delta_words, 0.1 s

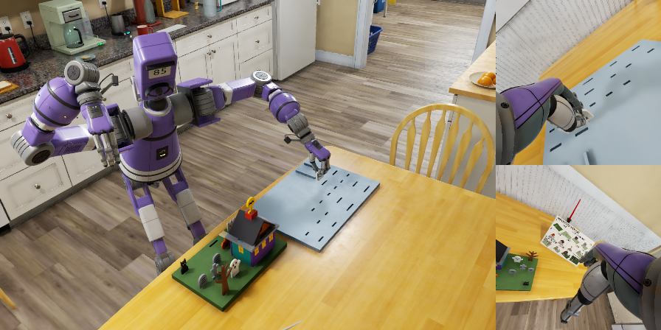R -415 614 1025, 0 100 0, 43 0 -90, 96, tips 15 -12 123, 21 106 124, 4 106 125, -13 107 122. L 242 1023 1458, 6 100 -4, -78 7 62, 1, tips 15 -37 124, 23 -54 125, 7 -54 125, -10 -42 56. Base. Camera 1111, -3 55 83, 100 5 0

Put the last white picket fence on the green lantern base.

R right 0 L left 39 up 15 near 31 tipaway 1 tipleft 2 close 1t501486495i498507497m499506497r500500500 B500500500
